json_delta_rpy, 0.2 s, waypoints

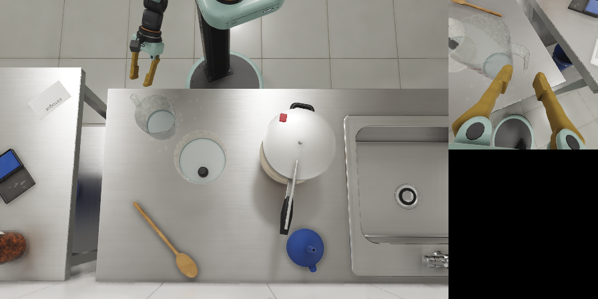R 179 -331 141, 57 -53 -63, -79 -58 -22, 37. Camera 671 -248 1220, -18 6 -98, 37 93 -1

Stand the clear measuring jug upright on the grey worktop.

{"arm": {"position": {"x": -2.1, "y": 3.0, "z": 12.0}, "rotation": {"roll": 0.1, "pitch": -0.2, "yaw": 0.2}}}
